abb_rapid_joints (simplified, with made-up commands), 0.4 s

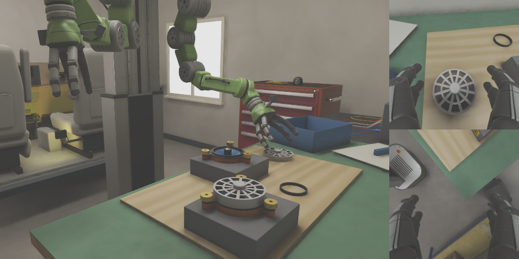R joints 53 -24 96 45 128 149 108, 357 -503 284, 15 2 -99, 78 -61 11, 126, tips 18 -74 147, 18 74 147, -18 74 147, -18 -74 147. L joints -5 -32 47 71 17 -42 93, 561 139 81, 75 -13 -64, -17 -99 -1, 122, tips 18 69 147, 18 -69 147, -18 -69 147, -18 69 147. Torso joints 808. Base. Camera 1002 -805 351, -65 72 -23, 74 67 1
T_ROB_R: MoveAbsJ [52.5,-23.9,96.3,45.1,127.7,148.5,108.1], v10, fine, tool0;
T_ROB_R: g_MoveTo 126.1;
T_ROB_R: Set_thumb [18.4,-73.9,146.7];
T_ROB_R: Set_index [18.4,73.7,146.7];
T_ROB_R: Set_middle [-18.4,73.7,146.7];
T_ROB_R: Set_ring [-18.4,-73.7,146.7];
T_ROB_L: MoveAbsJ [-5.0,-32.2,47.2,71.3,17.0,-42.5,92.8], v10, fine, tool0;
T_ROB_L: g_MoveTo 121.9;
T_ROB_L: Set_thumb [18.2,69.3,147.1];
T_ROB_L: Set_index [18.4,-68.7,146.9];
T_ROB_L: Set_middle [-18.4,-68.7,146.8];
T_ROB_L: Set_ring [-18.4,68.8,146.9];
Set_torso [808.3];
Set_base [0.0,0.0,0.0];

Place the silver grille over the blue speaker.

T_ROB_R: MoveAbsJ [52.5,-24.0,95.1,46.0,128.5,147.6,108.8], v20, fine, tool0;
T_ROB_R: Set_ring [-18.4,-73.6,146.7];
T_ROB_L: MoveAbsJ [-5.0,-30.4,45.3,67.1,16.9,-37.1,90.4], v50, fine, tool0;
T_ROB_L: Set_thumb [18.2,69.6,147.1];
T_ROB_L: Set_index [18.4,-69.1,146.9];
T_ROB_L: Set_middle [-18.4,-68.6,146.9];
T_ROB_L: Set_ring [-18.4,68.7,146.9];
Set_torso [814.1];
Set_base [0.1,-0.1,0.0];
